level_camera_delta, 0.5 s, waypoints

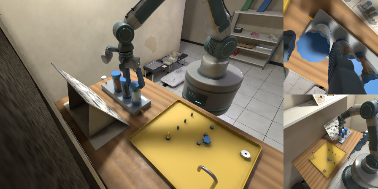R -80 406 586, 0 100 0, -90 0 44, 63. Base. Camera 569, -3 64 77, 100 4 0

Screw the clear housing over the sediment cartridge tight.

R505500466500364501500 B500500500
